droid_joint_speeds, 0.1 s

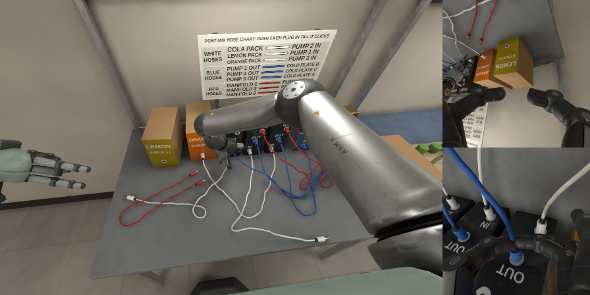R joints 92 0 -128 69 -70 -16 69, 660 -134 104, 39 -40 -83, 1 90 -43, 0, tips 0 -11 129, 23 77 146, 0 5 131, -23 78 145. L joints 127 100 -114 123 -62 8 -7, 490 389 333, 55 -38 -74, 58 82 0, 25, tips 0 22 129, 23 -103 129, 0 -21 130, -23 -102 129. Torso joints 813. Base. Camera 132 -7 738, 66 -9 -74, -13 -99 0

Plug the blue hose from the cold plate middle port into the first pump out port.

[0.00, -0.01, 0.00, -0.11, 0.03, 0.04, -0.10, 1.00, 0.000, 0.000, 0.000, 0.000, 0.010, 0.000, 0.000, -0.010, -0.009, 0.000, 0.028, -0.010, 0.00, -0.01, -0.01, -0.01, 0.01, 0.00, 0.00, 0.80, 0.000, 0.000, 0.000, 0.000, 0.000, 0.000, 0.000, 0.000, 0.000, 0.000, 0.000, 0.000, 0.000, 0.000, 0.000, 0.00]
